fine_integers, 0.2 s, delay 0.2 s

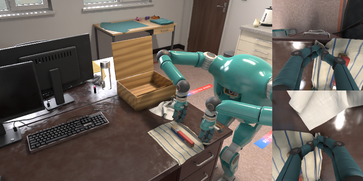R 479 -83 19, 0 0 -100, -100 -2 0, 0, tips 0 -6 145, 12 5 147, -12 4 147. L 484 121 20, 1 0 -100, 100 -2 1, 0, tips 0 6 145, 12 -4 146, -12 -5 147. Base. Camera 1247 599 810, -48 -72 -51, -83 55 1
47922,-8348,1878,22348,-22010,23,0,0,-605,14548,1151,534,14672,-1151,421,14673,48441,12107,1977,22364,21991,99,0,0,583,14533,1151,-373,14611,-1152,-456,14654,0,0,0

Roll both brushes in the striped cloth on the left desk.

46442,-8404,1850,22343,-22002,4,0,0,1069,13697,1151,-791,14105,-1151,-873,14105,46609,11983,1949,22134,22222,20,1,0,-1004,13720,1152,771,13988,-1152,853,14020,-3,1,0
